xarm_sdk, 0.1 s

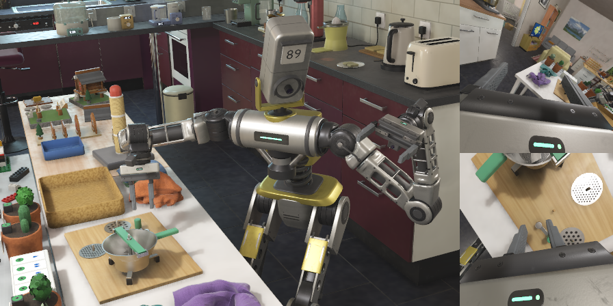R 463 -253 113, 29 19 -94, 56 -83 0, 39. L 310 396 326, 96 -24 -12, -20 -94 27, 110. Base. Camera 1752 764 878, -82 -46 -36, -47 88 -5
right.set_servo_cartesian([463.4, -252.5, 113.4, 179.8, -20.4, 34.3])
right.set_gripper_position(301)
left.set_servo_cartesian([309.8, 395.8, 326.2, 114.1, -72.7, 52.9])
left.set_gripper_position(850)
base.move(0.0, 0.0, 0.0)

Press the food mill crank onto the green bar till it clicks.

right.set_servo_cartesian([456.3, -255.6, 86.6, 180.1, -19.8, 31.8])
left.set_servo_cartesian([310.1, 395.9, 326.0, 114.3, -72.7, 52.8])
base.move(-0.3, 0.0, 0.0)
